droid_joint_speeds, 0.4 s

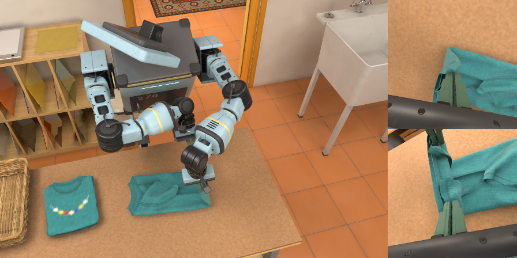R joints 119 1 -92 114 -128 100 119, 440 79 925, 61 6 -79, -10 -98 -15, 3. L joints 133 6 -110 61 -72 90 -134, 597 67 929, -6 15 -99, -10 -98 -14, 3. Torso joints 372. Base. Camera 1269 -140 2048, -64 17 -75, 25 97 0

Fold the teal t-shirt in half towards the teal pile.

[0.00, 0.00, 0.00, 0.00, 0.00, 0.00, 0.00, 1.00, 0.00, 0.00, 0.00, 0.00, 0.00, 0.00, 0.00, 1.00, 0.000, -0.018, -0.163, -0.004]
